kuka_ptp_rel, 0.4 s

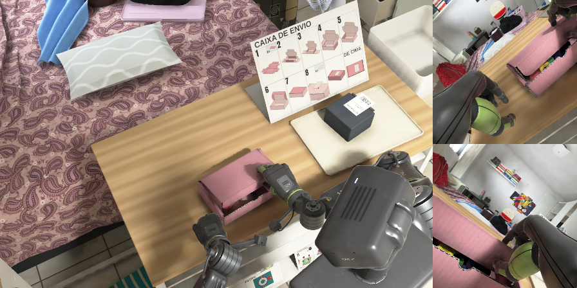R joints 38 39 -79 130 -33 -92 83, 453 -123 97, 65 -9 -76, 75 -7 65, 18, tips 16 25 124, 15 72 126, 7 44 69, -10 40 62, -22 39 56. L joints 32 44 -50 140 17 -81 51, 401 104 104, 22 -9 -97, -92 31 -24, 10, tips 16 -29 124, 15 -65 125, 6 -44 74, -10 -40 66, -21 -39 59. Torso joints 404. Base. Camera -99 410 1347, 48 -33 -81, -62 -78 -5

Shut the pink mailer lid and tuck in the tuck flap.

R: PTP_REL {A1 0.88, A2 -0.14, A3 -0.60, A4 0.37, A5 1.26, A6 -0.88, A7 0.05}
R: GRIP(3.1)
R: SET_thumb({thumb_x -0.1, thumb_y -1.8, thumb_z 0.6})
R: SET_index({index_x -0.9, index_y 2.7, index_z 0.4})
L: PTP_REL {A1 0.08, A2 -0.01, A3 0.05, A4 0.05, A5 0.10, A6 -0.10, A7 0.00}
